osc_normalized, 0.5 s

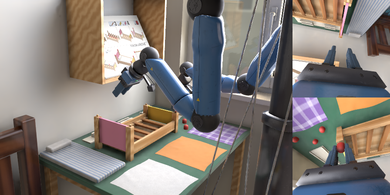R 579 10 881, 24 11 -97, -41 91 0, 25. L 425 377 1045, 58 34 -74, -50 86 0, 36. Base. Camera -739 779 1399, 87 -39 -29, -41 -91 2

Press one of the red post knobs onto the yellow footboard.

[-0.007, 0.000, -0.013, 0.000, 0.000, 0.000, 0.99, 0.000, 0.000, 0.000, 0.000, 0.000, 0.000, 0.24, 0.000, 0.000, 0.000]
